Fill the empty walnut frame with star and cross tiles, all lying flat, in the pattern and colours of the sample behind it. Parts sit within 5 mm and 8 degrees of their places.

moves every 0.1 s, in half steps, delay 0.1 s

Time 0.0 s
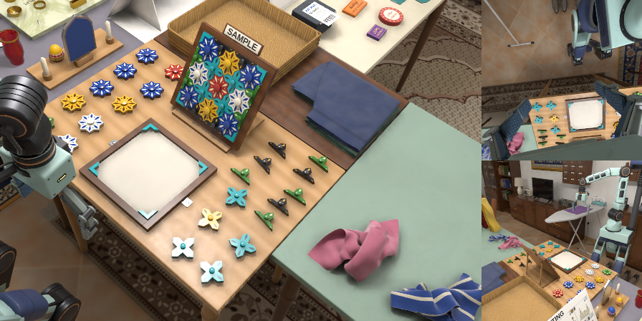C553 R435700364500600500415500553138e350608370

hold
B503503496
B510510485
B519518472
B526523463
B528525460
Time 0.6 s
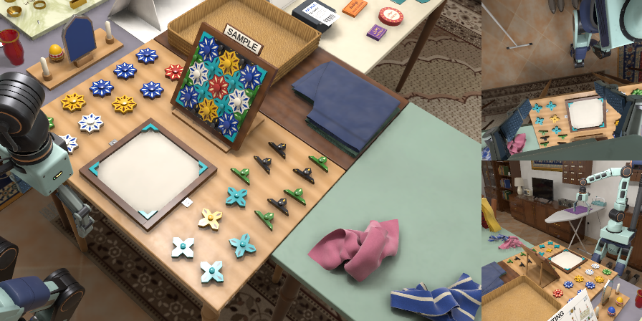C553 R433700367500600500419500558138e349608375

B524522464
B517516474
B508508488
hold
hold
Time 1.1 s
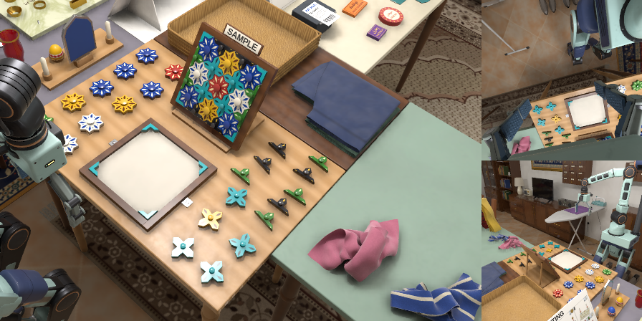C553 R430700372500600500425500566138e347608390

hold
hold
hold
R503500508500500500460
R503502520500500500460
R509508548502500498460
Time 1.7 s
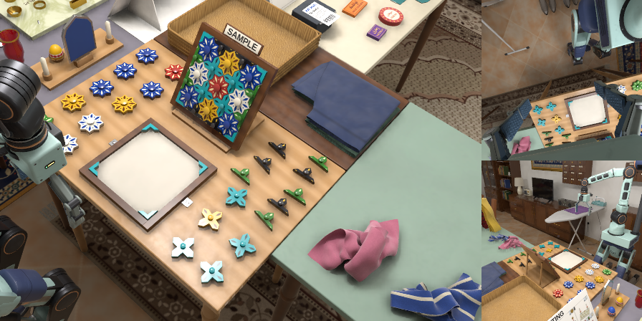C553 R430700372500600500425500566136e347608390

R513512573504500496460
R516516591504500496460
R516520597506500498460
R517524601506500496460
R515526603506500496466
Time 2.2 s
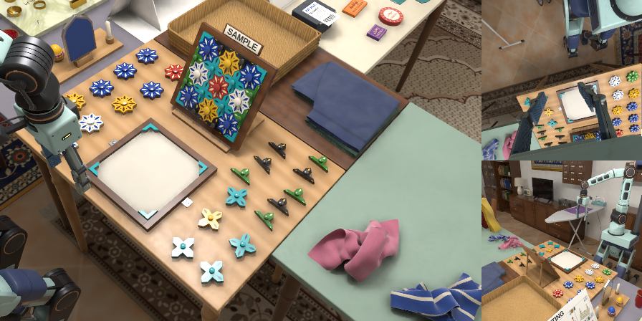C553 R434704392502600503425500566070e348608391

R513526601506500496500
R513528603506498496500
R513528603508498495500
R511530602508500495500
R511532604508500495500
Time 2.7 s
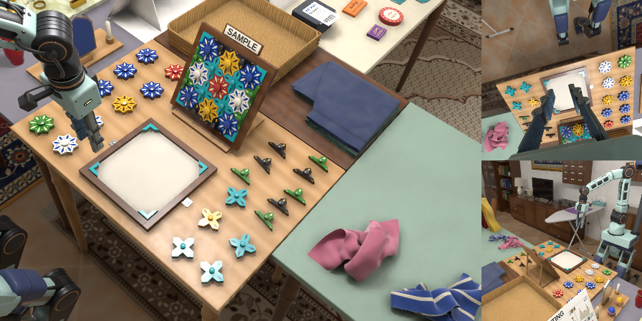C553 R438712423506600507424500565036e357608397

R511532602506500496500
R511532604506500496500
R509532602506500496500
R509534604508500495500
R511534604508500494500
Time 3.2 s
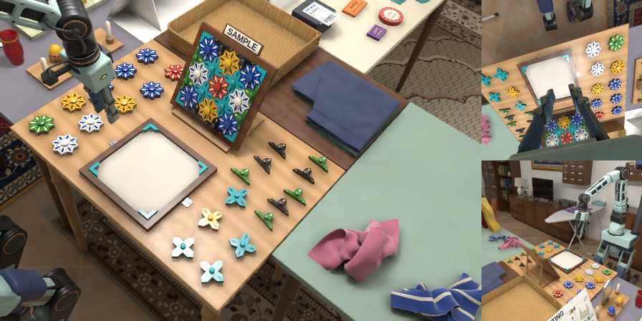C553 R441721448509599511424500565036e366609405

R509536602506498494500
R507536602506498496500
R509536604508500495500
R509538602508500495500
R507538602506500496500
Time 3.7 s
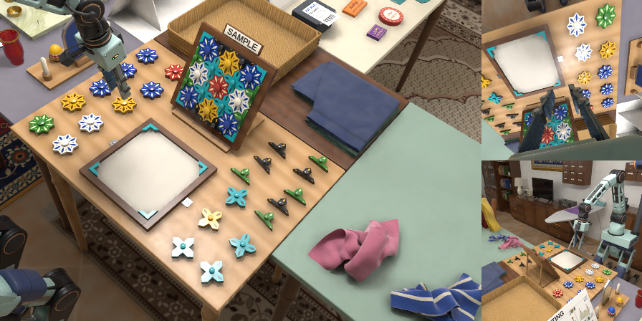C553 R443731477513598515424500565036e377614419

R507538604506500496500
R509540604506500494500
R509540602506500494500
R507540604508498495500
R507540602508498495500
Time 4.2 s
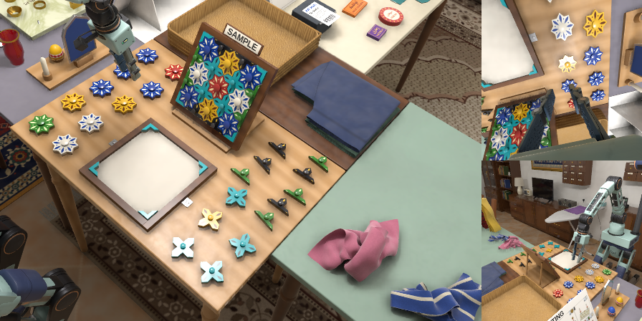C553 R445742505517597519424500565036e385624437

R507542604506500494500
R507542604506500494500
R507544604508500495500
R509544604508500495500
R507542602506500494500
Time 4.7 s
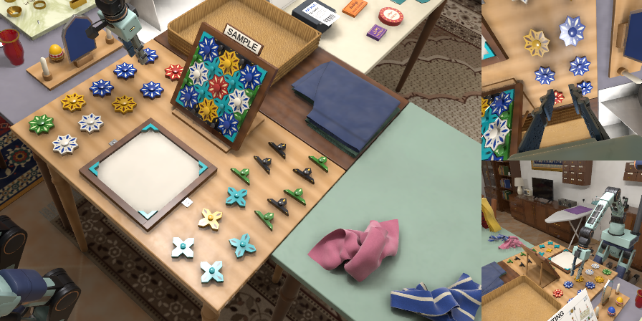C553 R446753533520595524424500565036e389640456

R506542600506500494500
R506538588506498496500
R507532572506498496500
R505520552506500496500
R504512532
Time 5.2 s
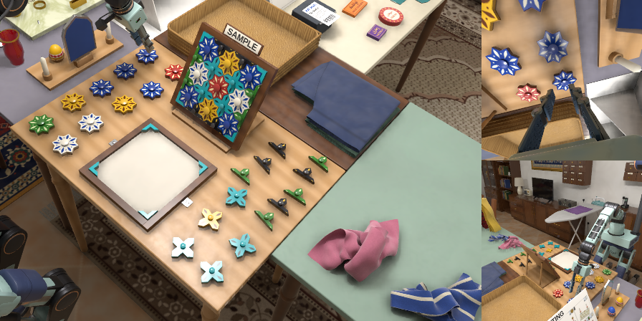C553 R447764558523594527424500564036e390662470

R507504514
R504502504
hold
hold
hold
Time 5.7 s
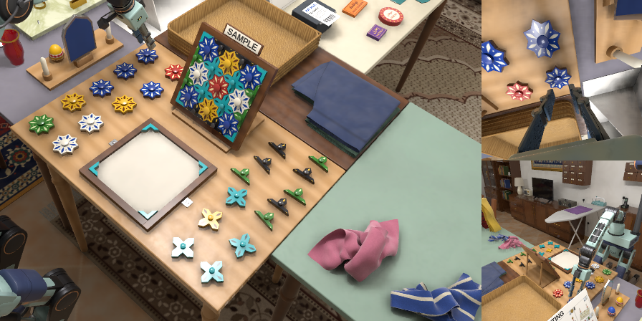C553 R448766562524593528424500565036e390667473

R502508500
R504518500
R506528500
R504532500
R502528498
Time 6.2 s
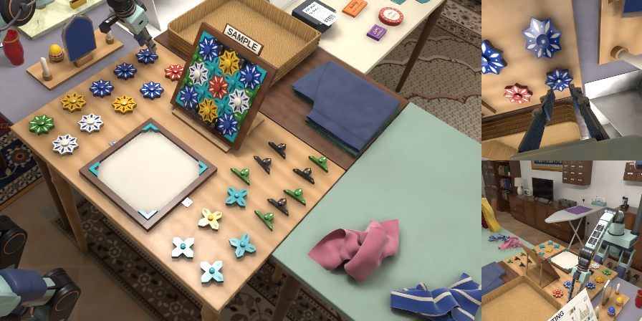C553 R449770562524593528424500565036e391669473

R500520500
R500512500
hold
hold
R500500500500500500478
hold
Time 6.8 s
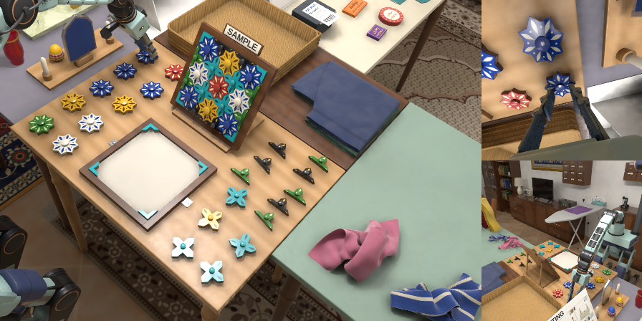C553 R449774562524593528424500565036e391672474

hold
hold
hold
hold
R500500500500500500492
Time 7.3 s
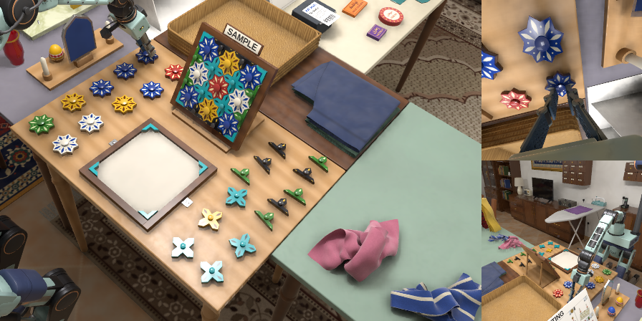C553 R449774562524593529424500565021e391672474

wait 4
R500488498
R498472496
R493454486
R488448471500498500500
R482454445
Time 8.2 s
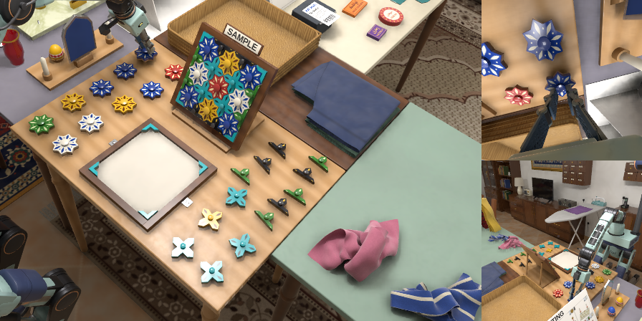C553 R448769561524593529424500565021e390667472

R477464419
R480480403498498500500
R487494399
R497502398498498502500
R505500397498498502500
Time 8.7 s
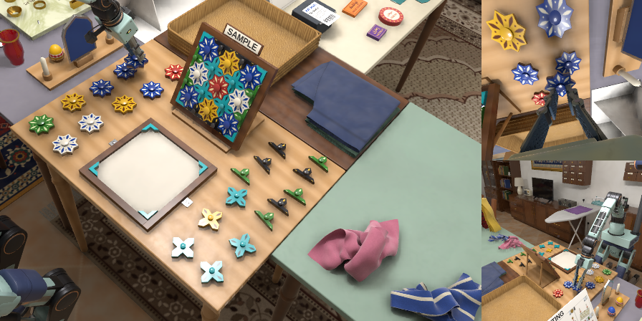C553 R443761539524592530423500563021e387644460

R515500397
R524500400498498500500
R532500400498496500500
R538500403
R542500407
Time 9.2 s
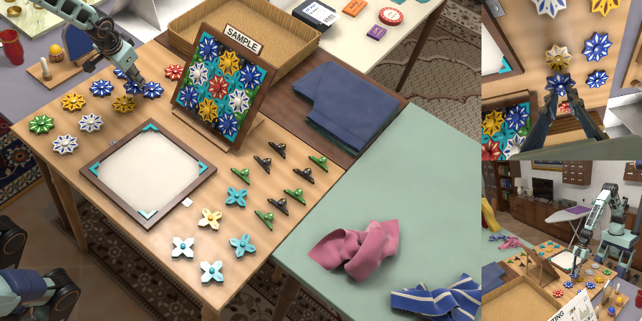C553 R448761511524592530421501561021e393632444

R548500407500498502500
R552500410
R556500412500498500500
R557500414498498500500
R561500416500498500500
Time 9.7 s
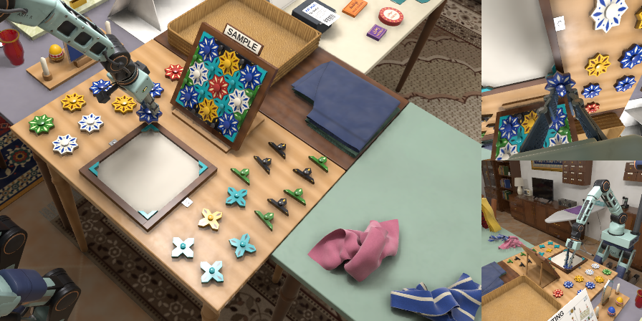C553 R461761486522593530420500560021e404629425

R565502418500498500500
R567506420500498500500
R565508424500498500500
R565512426
R562512434500498498500
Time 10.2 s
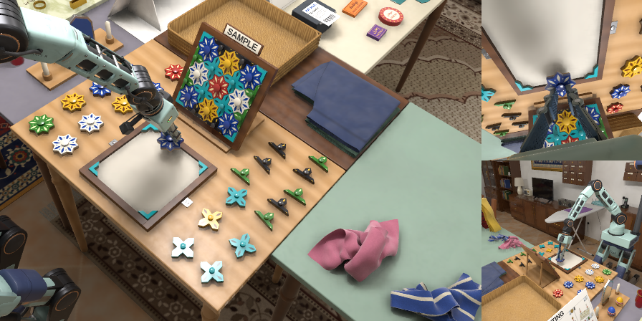C553 R478762464521593530419500558021e415633407

R553512445
R536510462
R521506479
R509502491
hold
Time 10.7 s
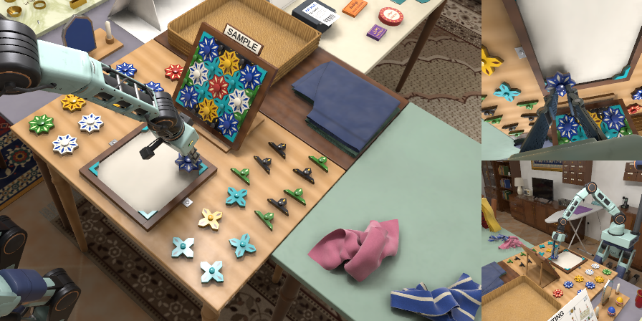C553 R490765451522593531418500557021e421639397

R500500498
hold
hold
R498506500
R496512500
R498516500
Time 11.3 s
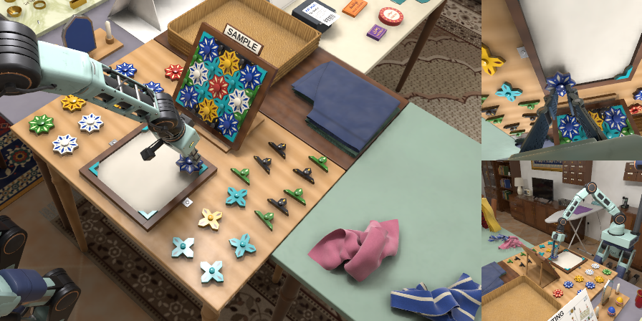C553 R490766450522593531418500557021e421639397

R498518500
R500520500
R500520500
R500514500
R500508500
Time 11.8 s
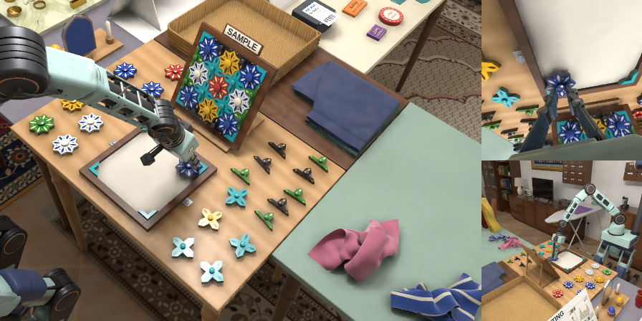C553 R490771450522593531418500557021e423642397

R500504500
hold
hold
R500502502500500500510
R500502502500500500507
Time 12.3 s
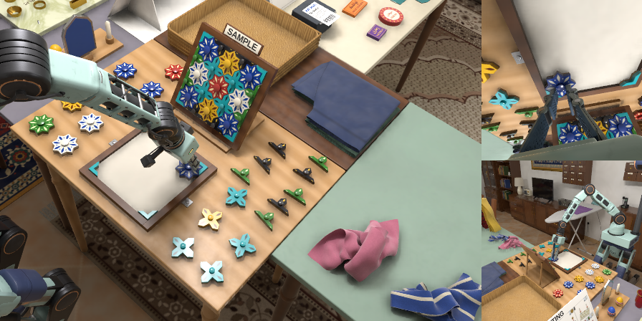C553 R490772450522593531418500557021e424642397

hold
R500500500
hold
hold
R498490500
R498478502
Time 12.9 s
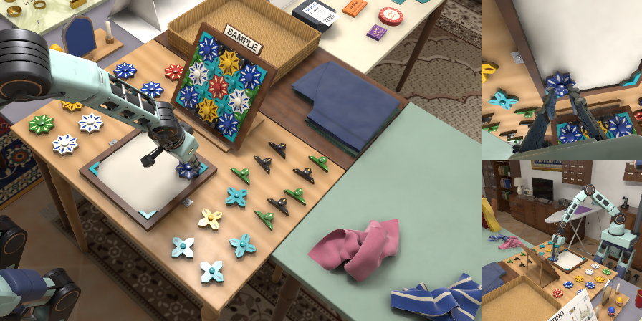C553 R490772450522593531418500557028e424643398

R491466511498500502500
R479462521496500502508
R461464543492500505500
R446472558490500507500
R436486568489500509500
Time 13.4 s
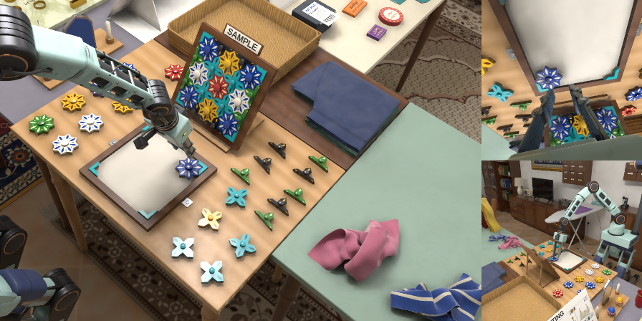C553 R483763457519594527418500558036e418636403

R434496570489500509500
R434500572488500507500
R432500572489500509500
R434500570487500509500
R436500570487500509500
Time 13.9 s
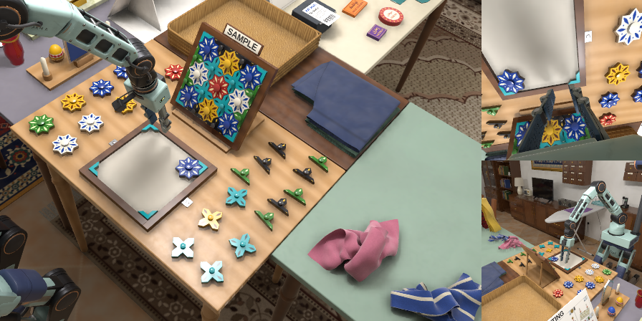C553 R465762477512598517418500558036e409632422

R432504572489500509500
R432508570489500509500
R434514570488500507500
R438518568490500507500
R442520564490500507500
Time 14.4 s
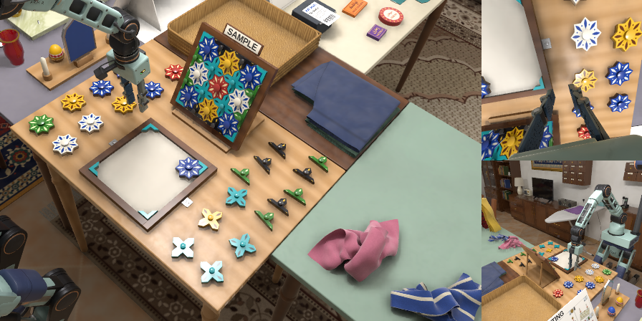C553 R448764496504600505418501558036e403636439

R451518551492500506500
R466514536496500504500
R481510521498500502500
R491506509
hold
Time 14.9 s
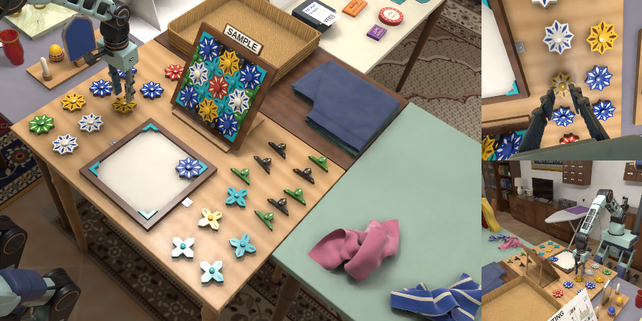C553 R438768507500600500418501558036e400643450

hold
hold
hold
R500506500
R498514500
R498522500
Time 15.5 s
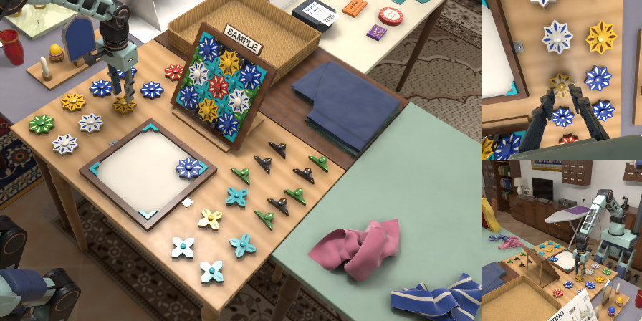C553 R438769507500600500418500558036e400643451

R498524500
R500522500
R500516500
R500508500
R500504500500500500478
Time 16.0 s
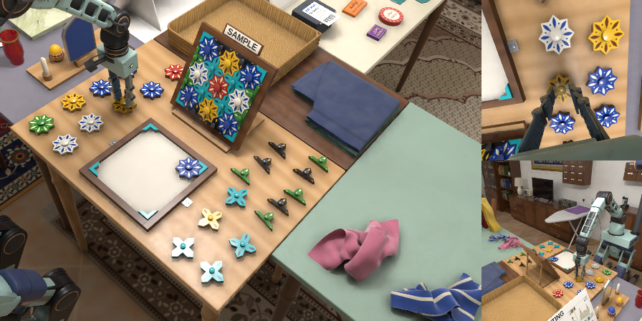C553 R438774507500600500418500558036e401646452

hold
R500498500
hold
hold
hold
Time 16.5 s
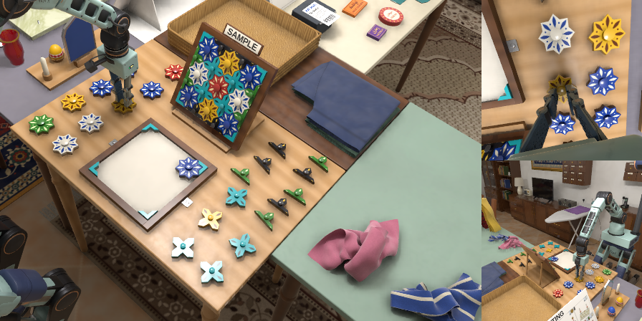C553 R438774507501600500418500558021e401646452

R500500500500500500492
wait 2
R500486500
R502472498
R509456487
R520450475
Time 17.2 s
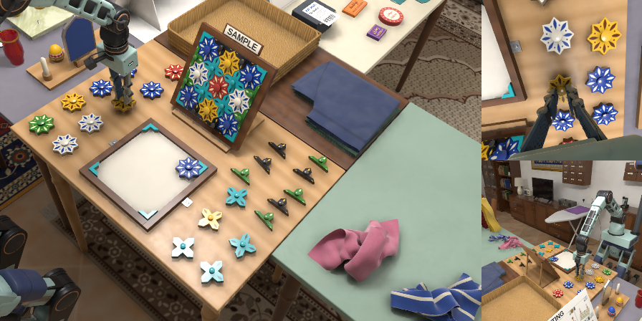C553 R438770507501600500418500558021e400644451

R537454456
R554466436
R563482426
R567496422
R567502422
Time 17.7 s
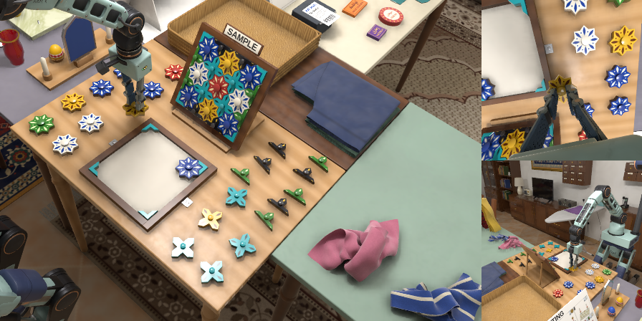C553 R453762489500600500418500558021e405637438

R567506422
R567510422
R565512426
R558512434
R548510443
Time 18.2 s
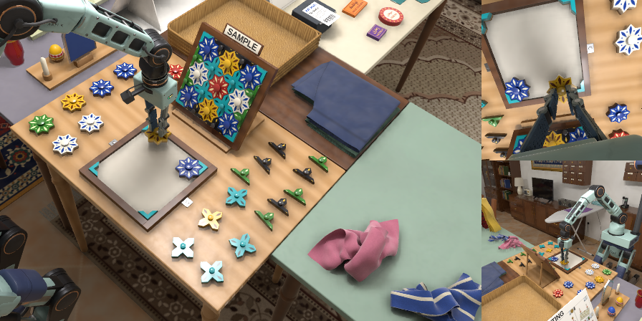C553 R468764470500600500418500558021e412639430

R531510460
R519506477
R509502491
R504500498
hold
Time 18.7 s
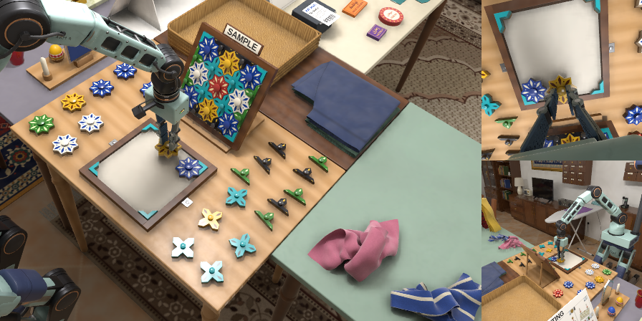C553 R475766462500600500418500558021e416641426

R500500500500498500500
hold
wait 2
R500504502
R502510502
R502516502
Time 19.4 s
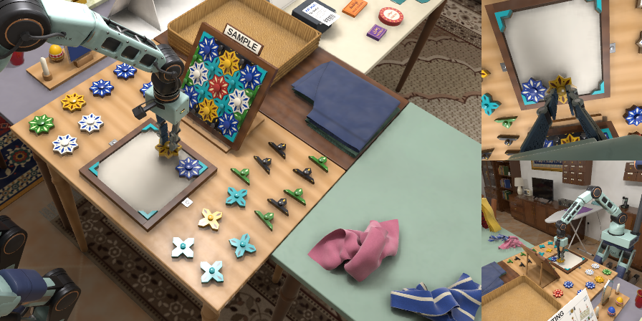C553 R475766462500600500418500557021e416641426

R500520500
R500520500
R500520500
R500514500
R498510500
